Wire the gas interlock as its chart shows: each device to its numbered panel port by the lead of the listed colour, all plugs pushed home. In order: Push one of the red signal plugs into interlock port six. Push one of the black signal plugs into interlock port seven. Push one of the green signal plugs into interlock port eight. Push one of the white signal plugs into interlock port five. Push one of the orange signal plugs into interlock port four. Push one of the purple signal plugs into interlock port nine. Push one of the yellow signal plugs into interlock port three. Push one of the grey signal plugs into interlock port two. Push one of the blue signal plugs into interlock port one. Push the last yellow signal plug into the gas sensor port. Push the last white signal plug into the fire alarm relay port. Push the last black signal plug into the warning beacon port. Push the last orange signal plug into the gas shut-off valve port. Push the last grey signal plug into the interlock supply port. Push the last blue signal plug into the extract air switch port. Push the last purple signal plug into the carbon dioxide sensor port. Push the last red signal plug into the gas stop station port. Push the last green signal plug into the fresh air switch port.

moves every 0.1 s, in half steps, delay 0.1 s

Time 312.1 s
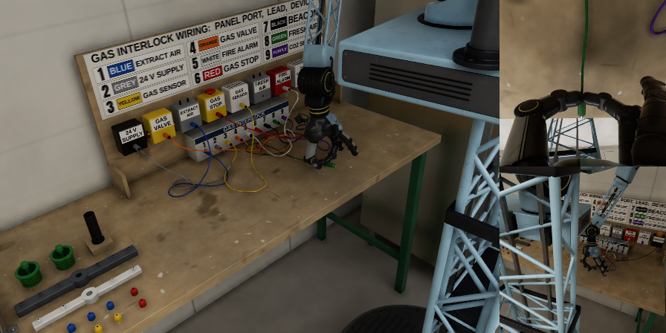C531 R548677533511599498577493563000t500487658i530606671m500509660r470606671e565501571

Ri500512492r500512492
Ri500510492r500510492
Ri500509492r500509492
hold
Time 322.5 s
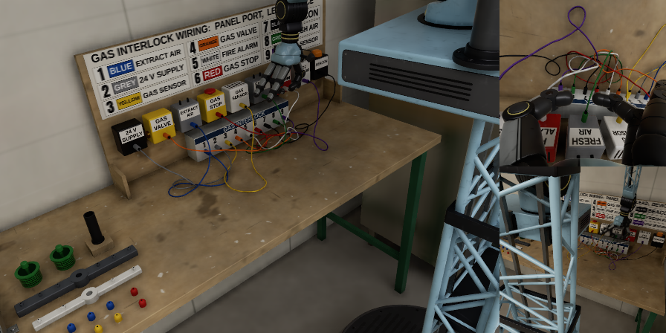C531 R526641602490599496430490429030t500472658i530624658m500526660r470625657e566472561

R611508470503500492500
R612516474501500492500
R612520478501500494500
R612524480501500494500
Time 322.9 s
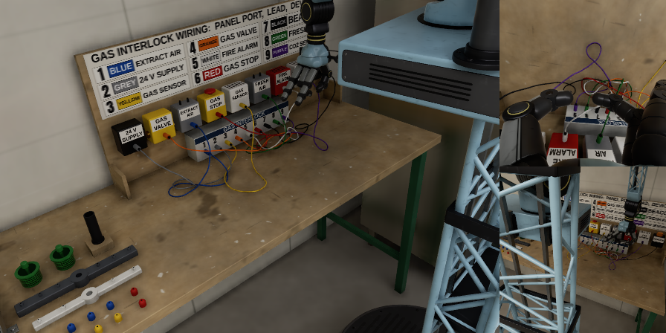C531 R549643596496600498430495429030t500472658i530624658m500526660r470625657e573466560

R607526483501500494500
R595526486502500496500
R581524490502500496500
R564520492
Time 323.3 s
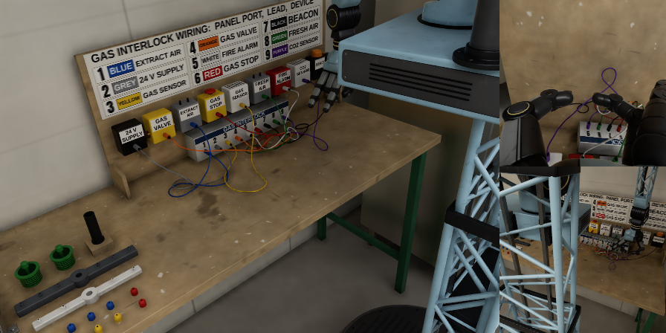C531 R571649593499600499430498429030t500472658i530624658m500526660r470625657e583468563

R538512495502500498500
R516506496
hold
R500500500
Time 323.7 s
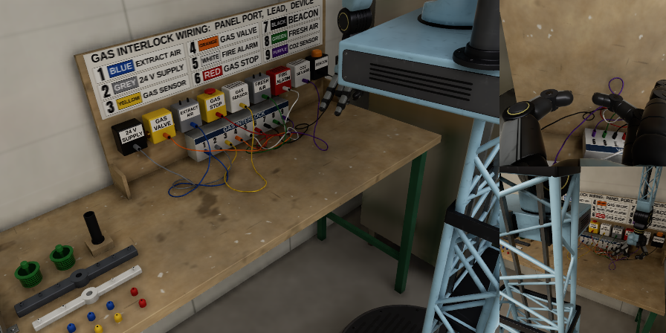C531 R578651592500600500430500429030t500472658i530624658m500526660r470625657e587470564

hold
hold
hold
hold
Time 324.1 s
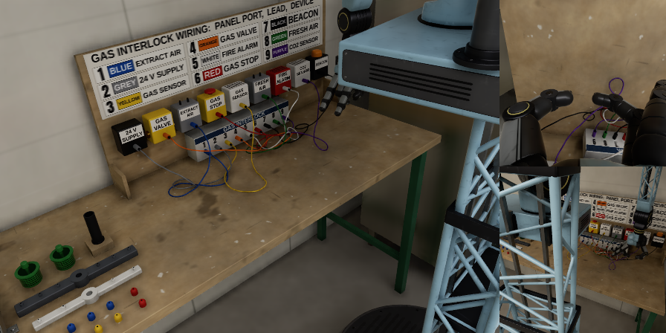C531 R578651592500600500430500429030t500472658i530624658m500526660r470625657e587470564

hold
hold
hold
hold
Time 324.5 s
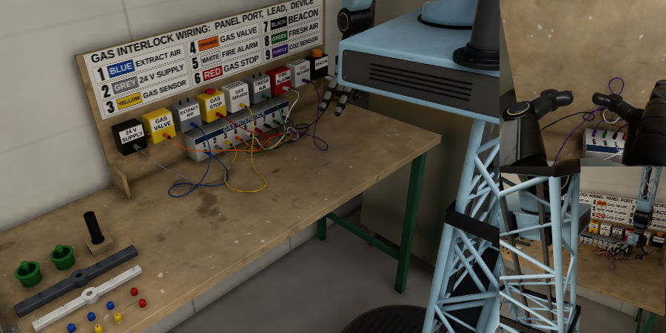C531 R578651592500600500430500429030t500472658i530624658m500526660r470625657e587470564

hold
hold
hold
hold
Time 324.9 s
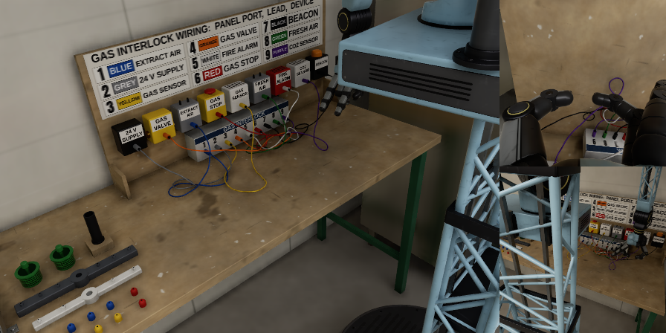C531 R578651592500600500430500429030t500472658i530624658m500526660r470625657e587470564

done
